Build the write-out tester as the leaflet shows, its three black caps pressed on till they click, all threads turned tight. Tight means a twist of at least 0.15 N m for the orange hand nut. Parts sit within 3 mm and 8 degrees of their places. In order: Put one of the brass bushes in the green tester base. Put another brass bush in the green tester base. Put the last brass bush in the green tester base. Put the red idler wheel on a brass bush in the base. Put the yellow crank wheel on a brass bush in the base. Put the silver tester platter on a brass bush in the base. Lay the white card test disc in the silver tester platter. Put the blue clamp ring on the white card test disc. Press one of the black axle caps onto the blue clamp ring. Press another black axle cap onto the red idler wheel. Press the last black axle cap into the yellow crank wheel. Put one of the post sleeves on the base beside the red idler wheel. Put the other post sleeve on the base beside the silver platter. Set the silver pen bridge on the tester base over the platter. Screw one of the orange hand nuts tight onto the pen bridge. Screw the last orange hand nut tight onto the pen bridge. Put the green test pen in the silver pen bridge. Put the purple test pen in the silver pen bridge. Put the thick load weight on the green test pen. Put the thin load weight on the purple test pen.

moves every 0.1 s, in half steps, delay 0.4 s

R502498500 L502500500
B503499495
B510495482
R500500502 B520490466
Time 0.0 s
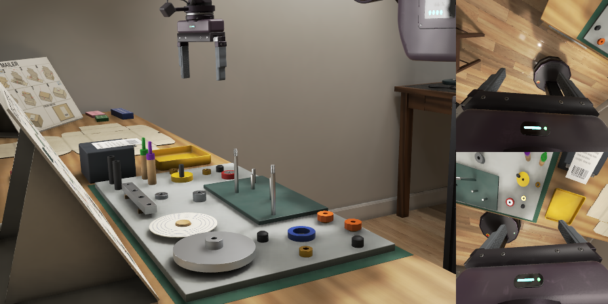C513 R484530561500600500429500571110e533439613 L615522413500600500429500571110e683430440

B529486452
B535483442
L496498504 B537481436
B537481436
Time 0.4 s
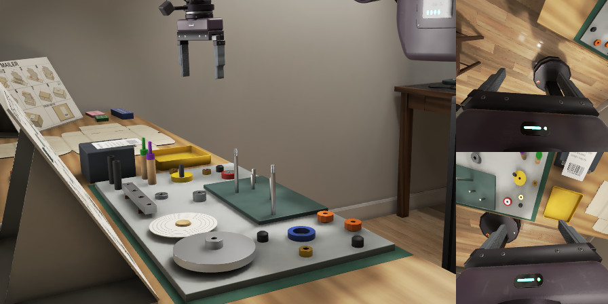C513 R482529567500600500433500574110e532439617 L605522412500600500433500574110e672430436

B534483440
B528486450
B521490463
B512494479
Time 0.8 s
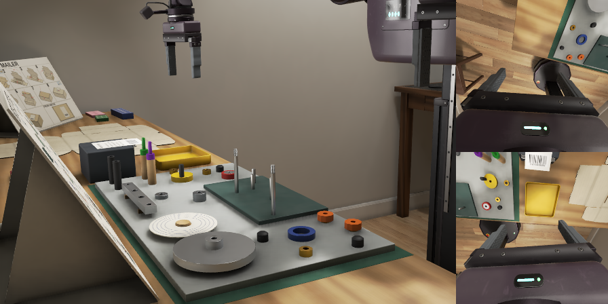C513 R470531588501600500446500584110e530439627 L566523415501600500446500584110e643430428

hold
hold
hold
hold
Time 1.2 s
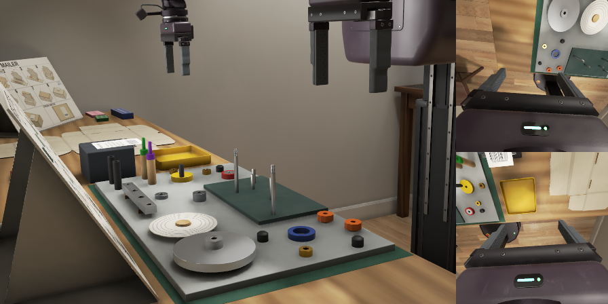C513 R465531608501600500459501591110e531439640 L535522423501600500459500591110e609430424

hold
hold
hold
hold
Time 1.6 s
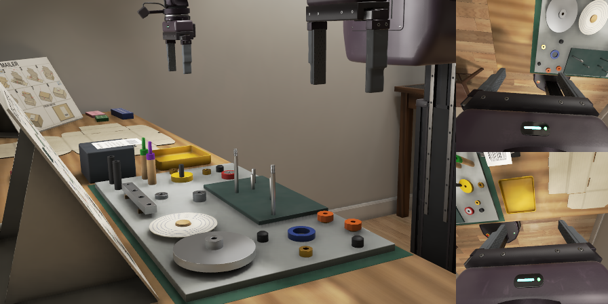C513 R467530608500600500459500591110e531439640 L537522423500600500459500591110e609430424

hold
hold
hold
L502498496
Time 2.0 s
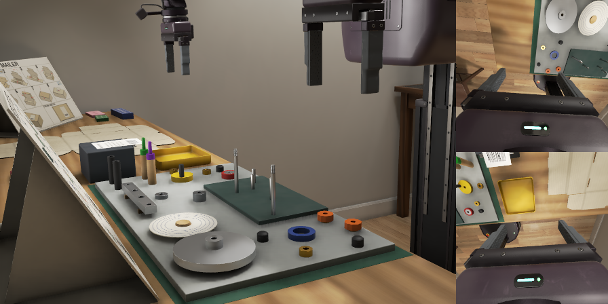C513 R466530608500600500459500591110e530439639 L536522423500600500459500591110e608430424

L507496492500498502500
L511496487500494502500
L515494481500494504500
L518494475502492504500e522502498
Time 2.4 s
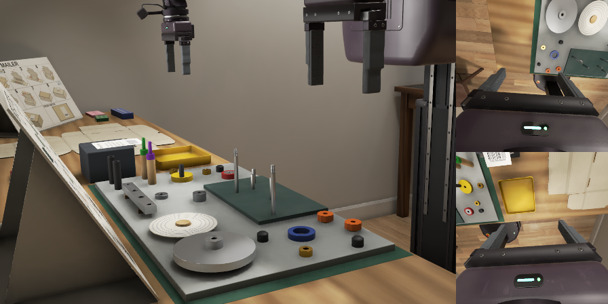C513 R466530608500600500459500591110e530439639 L536522423500600500459500591110e608430424

L522494472502490506500e526502500
L524492470502490506500
L528494468502488506500
L530496466503488508500e538516495
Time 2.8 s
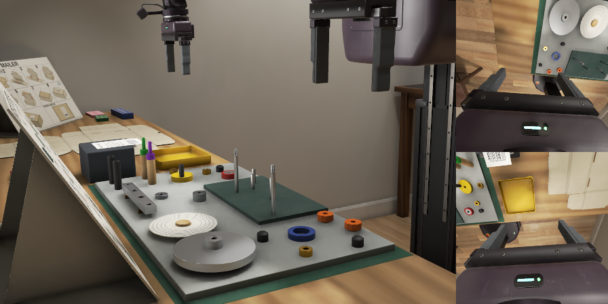C513 R466530608500600500459500591110e530439639 L538521419498600501455498589110e613431424

L532500468505488508500e542518495
L534504472505486508500e542522495
L534508476507486509500e545528493
L531514480509488511500e543536491
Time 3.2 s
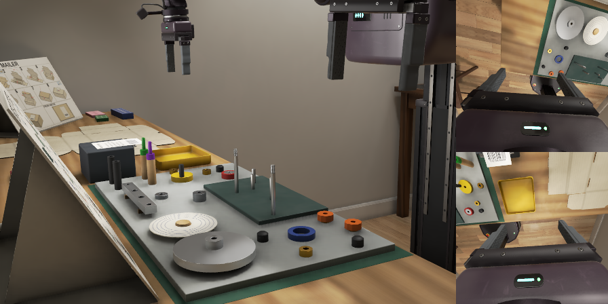C513 R466530608500600500459500591110e530439639 L543520412493600502448495585110e620433423

L529520486509490511500
L525524494511492511500
L518528503513494511500e531550490
L509534511515496509500e525558486
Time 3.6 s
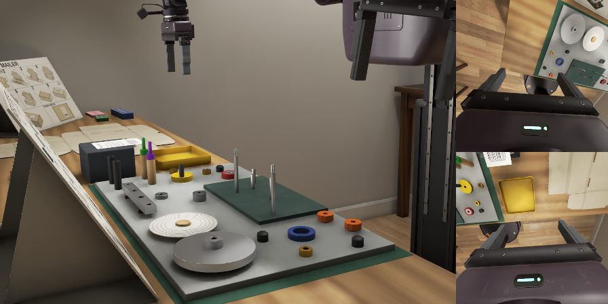C513 R466530608500600500459500591110e530439639 L551522406484598507440485578110e633441421

L501538520515498509500e517566483
L492538531515502511500e513566485
L483538541517506511500e503566484
L474536548517510511500e491566483
